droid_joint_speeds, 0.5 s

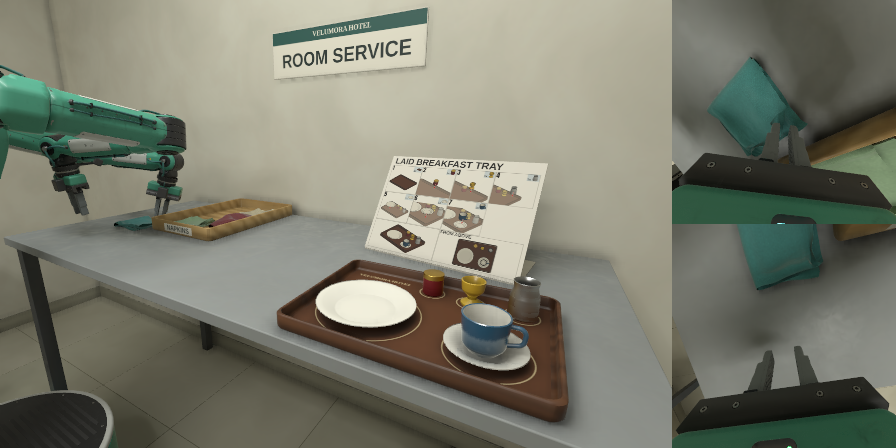R joints 80 5 -100 118 -112 89 -65, 363 79 86, 14 0 -99, -1 -100 0, 30. L joints 71 8 -87 72 -103 100 108, 587 9 33, -20 21 -96, 66 -69 -29, 13. Torso joints 664. Base. Camera -174 -1210 335, 83 49 -25, 51 -86 0

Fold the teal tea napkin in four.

[0.00, 0.00, 0.00, 0.00, 0.00, 0.00, 0.00, 0.73, 0.03, 0.07, 0.06, 0.14, -0.03, -0.09, 0.05, 0.85, 0.000, 0.000, 0.000, 0.000]
